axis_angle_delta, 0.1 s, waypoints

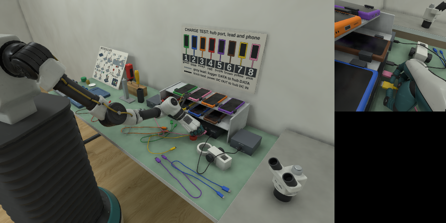R 443 -656 767, 37 -24 -90, -44 -90 5, 4, tips 17 33 106, 18 59 109, 7 45 62, -11 43 56, -22 42 51. Base. Camera -414 -863 1442, 78 35 -52, 39 -92 -4

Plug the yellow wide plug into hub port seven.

position: 0.3 -0.1 0.1; rotation: 0.29 -0.45 0.84 0.6; gripper: 0.0; thumb: 0.3 1.7 -0.9; index: 0.4 -1.8 -1.1; middle: 0.0 0.0 0.1; ring: 0.0 0.0 0.0; little: 0.1 0.0 0.0
base: 0.0 0.0 0.0
